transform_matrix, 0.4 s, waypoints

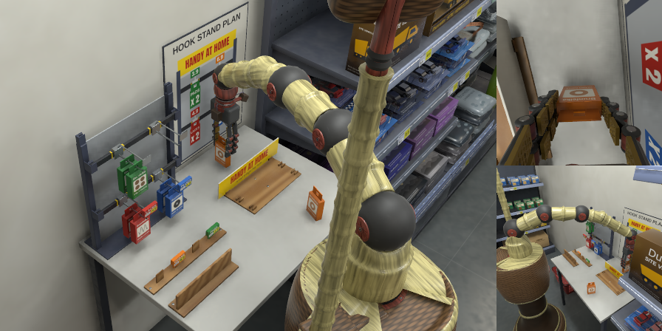R 836 -92 89, 0 0 -100, 98 20 0, 57. Camera -554 788 1447, 61 -44 -66, -54 -84 6
matrix: -0.205 0.979 -0.001 0.836 0.979 0.205 0.005 -0.092 0.005 0.000 -1.000 0.089; gripper: 0.057

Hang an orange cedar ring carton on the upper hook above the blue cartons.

matrix: -0.037 0.999 -0.002 0.797 0.999 0.037 0.001 -0.091 0.001 -0.002 -1.000 0.159; gripper: 0.055
